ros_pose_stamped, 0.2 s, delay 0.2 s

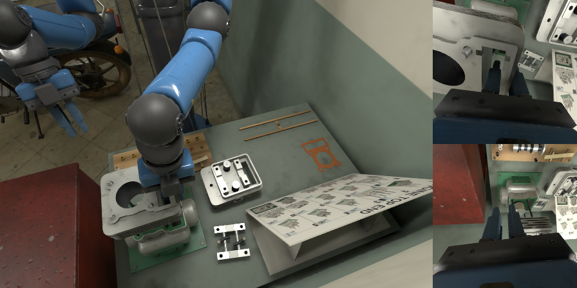R 449 -198 303, 39 16 -91, -39 92 0, 17. L 621 6 247, 13 -5 -99, -16 98 -7, 20. Base. Camera 803 72 714, -54 9 -84, 15 99 1
right_pose: {position: {x: 0.4494, y: -0.1983, z: 0.3035}, orientation: {x: -0.193, y: 0.957, z: 0.043, w: 0.211}}
right_gripper: {position: 0.0168}
left_pose: {position: {x: 0.6209, y: 0.0062, z: 0.2473}, orientation: {x: -0.083, y: 0.994, z: -0.031, w: 0.063}}
left_gripper: {position: 0.0201}
base: {forward: 0.0000, left: 0.0000, turn_left: 0.000}

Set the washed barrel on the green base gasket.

right_pose: {position: {x: 0.4478, y: -0.1981, z: 0.3043}, orientation: {x: -0.193, y: 0.957, z: 0.043, w: 0.212}}
left_pose: {position: {x: 0.6195, y: 0.0056, z: 0.2116}, orientation: {x: -0.084, y: 0.994, z: -0.045, w: 0.061}}
left_gripper: {position: 0.0003}
base: {forward: 0.0001, left: -0.0001, turn_left: 0.000}
